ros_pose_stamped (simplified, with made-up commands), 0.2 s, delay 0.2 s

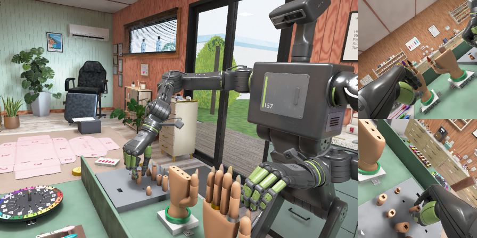R 545 -184 877, 1 1 -100, 95 30 1, 5, tips 15 31 124, 16 58 125, 6 44 73, -10 41 65, -21 39 59. L 451 176 940, 63 -19 -75, -72 21 -66, 8, tips 15 -36 124, 21 -58 125, 4 -58 125, -12 -58 122, -28 -60 109. Camera 858 461 1218, -57 -80 -21, -82 57 6
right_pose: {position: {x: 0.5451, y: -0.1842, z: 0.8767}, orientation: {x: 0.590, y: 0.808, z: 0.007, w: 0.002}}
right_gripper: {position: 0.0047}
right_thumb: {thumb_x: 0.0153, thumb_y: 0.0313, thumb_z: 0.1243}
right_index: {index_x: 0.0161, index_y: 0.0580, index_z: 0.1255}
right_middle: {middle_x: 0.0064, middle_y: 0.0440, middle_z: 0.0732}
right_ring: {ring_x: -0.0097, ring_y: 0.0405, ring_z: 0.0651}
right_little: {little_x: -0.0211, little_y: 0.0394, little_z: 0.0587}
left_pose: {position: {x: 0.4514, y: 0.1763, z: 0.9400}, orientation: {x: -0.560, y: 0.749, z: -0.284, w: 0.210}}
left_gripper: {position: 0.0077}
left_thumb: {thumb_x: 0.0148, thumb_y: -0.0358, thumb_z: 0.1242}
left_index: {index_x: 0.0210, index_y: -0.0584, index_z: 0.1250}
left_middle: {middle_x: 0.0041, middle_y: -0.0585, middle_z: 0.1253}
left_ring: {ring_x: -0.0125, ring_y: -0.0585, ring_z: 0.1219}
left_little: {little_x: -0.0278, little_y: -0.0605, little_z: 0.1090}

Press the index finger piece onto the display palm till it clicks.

right_pose: {position: {x: 0.5443, y: -0.1828, z: 0.8978}, orientation: {x: 0.590, y: 0.808, z: 0.007, w: 0.002}}
right_gripper: {position: 0.0000}
right_thumb: {thumb_x: 0.0163, thumb_y: 0.0423, thumb_z: 0.1213}
right_index: {index_x: 0.0179, index_y: 0.0476, index_z: 0.1223}
right_middle: {middle_x: 0.0064, middle_y: 0.0440, middle_z: 0.0686}
right_ring: {ring_x: -0.0097, ring_y: 0.0405, ring_z: 0.0606}
right_little: {little_x: -0.0201, little_y: 0.0394, little_z: 0.0557}
left_pose: {position: {x: 0.4514, y: 0.1761, z: 0.9400}, orientation: {x: -0.560, y: 0.749, z: -0.284, w: 0.210}}
left_gripper: {position: 0.0075}
left_thumb: {thumb_x: 0.0146, thumb_y: -0.0355, thumb_z: 0.1237}
left_index: {index_x: 0.0210, index_y: -0.0585, index_z: 0.1250}
left_middle: {middle_x: 0.0041, middle_y: -0.0584, middle_z: 0.1259}
